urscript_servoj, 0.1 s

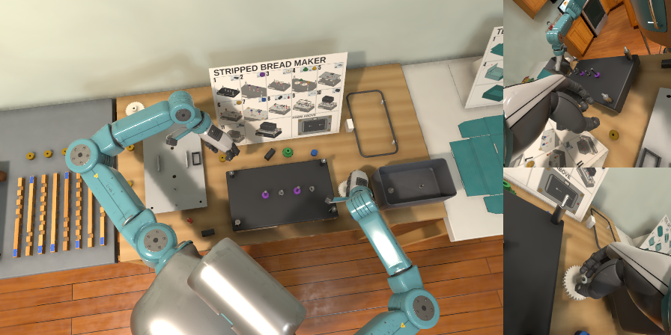R joints 89 26 -83 92 48 -67 54, 613 -61 25, 0 0 -100, 96 29 0, 22, tips 15 29 125, 24 65 126, 6 66 125. L joints 91 85 -68 115 119 -73 -44, 418 318 143, 0 0 -100, -28 96 0, 28, tips 15 -26 124, 24 -69 125, 6 -68 125. Torso joints 209. Base. Camera 163 -5 1195, 25 20 -95, 62 -78 0
servoj([1.5462, 0.4494, -1.4524, 1.6001, 0.8419, -1.1753, 0.9462]) # right
rq_move(197) # right
set_thumb([0.015, 0.029, 0.125]) # right
set_index([0.024, 0.065, 0.126]) # right
set_middle([0.006, 0.066, 0.125]) # right
servoj([1.5913, 1.4761, -1.1800, 2.0126, 2.0775, -1.2790, -0.7752]) # left
rq_move(181) # left
set_thumb([0.015, -0.026, 0.124]) # left
set_index([0.024, -0.069, 0.125]) # left
set_middle([0.006, -0.068, 0.125]) # left
set_torso([0.209])
set_base([0.000, 0.000, 0.0000])

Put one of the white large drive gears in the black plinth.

rq_move(221) # right
set_thumb([0.015, 0.034, 0.125]) # right
set_index([0.024, 0.058, 0.126]) # right
set_middle([0.006, 0.061, 0.125]) # right
rq_move(182) # left
set_thumb([0.015, -0.025, 0.124]) # left
set_base([0.000, 0.000, 0.0001])
